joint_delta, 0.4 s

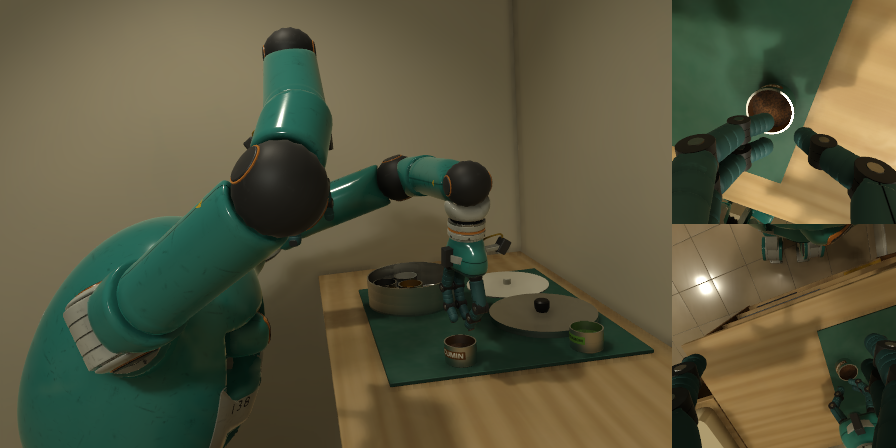R joints 142 50 -48 107 -47 115 -164, 299 -54 312, 0 0 -100, 0 100 0, 126, tips 0 -75 146, 12 74 147, -12 74 147. L joints 126 52 -78 91 -74 100 8, 506 99 101, -7 12 -99, 50 -85 -14, 16, tips 0 17 145, 12 -16 147, -12 -16 147. Torso joints 378. Base. Camera 531 -819 476, -24 95 -21, 97 22 -10

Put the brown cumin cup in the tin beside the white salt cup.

L489498497504489488499499t500500500i500500500m500500500 B500500500
